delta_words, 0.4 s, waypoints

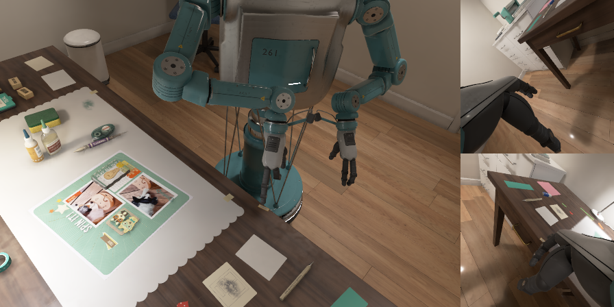R 163 712 650, 20 97 10, -37 17 -91, 75, tips 20 5 124, 20 46 120, 8 146 110. L 393 803 771, 0 100 0, -19 0 98, 96, tips 15 12 123, 21 -106 124, 4 -106 125. Camera 1498, 3 69 72, 100 -4 0

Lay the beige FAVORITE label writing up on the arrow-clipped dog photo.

R left 53 up 2 near 51 tipnear 27 cw 9 tipright 1 open 1t500501500i500500500m499500500 L right 0
